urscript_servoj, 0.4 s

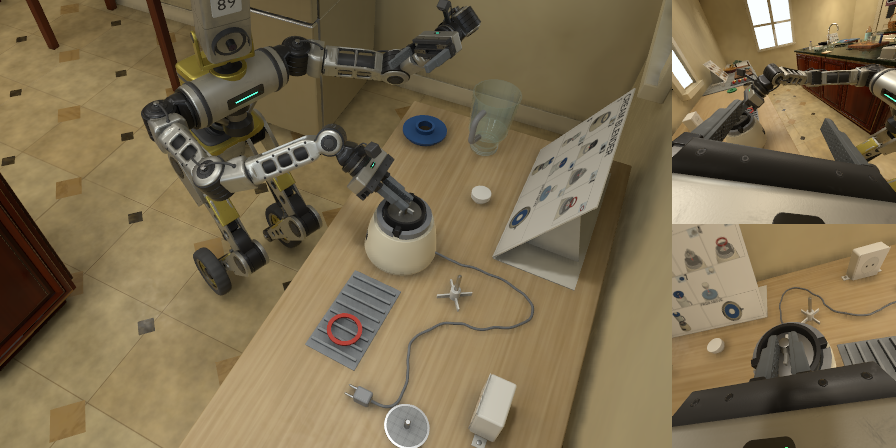R joints 94 7 -66 63 -130 62 35, 685 27 165, 80 31 -51, 36 -93 0, 15. L joints 77 46 -17 70 -49 97 -62, 463 260 293, 7 -99 -12, -92 -1 -39, 110. Torso joints 231. Base. Camera 1195 -595 1047, -49 41 -77, 65 76 -1
servoj([1.6323, 0.1287, -1.1557, 1.0917, -2.2751, 1.0829, 0.6027]) # right
rq_move(221) # right
servoj([1.3408, 0.8085, -0.2937, 1.2179, -0.8545, 1.6861, -1.0878]) # left
rq_move(0) # left
set_torso([0.231])
set_base([0.000, 0.000, 0.0000])

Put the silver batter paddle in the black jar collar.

servoj([1.6045, 0.1403, -1.1668, 1.1162, -2.2962, 1.0675, 0.6216]) # right
rq_move(241) # right
set_base([0.000, 0.000, 0.0002])
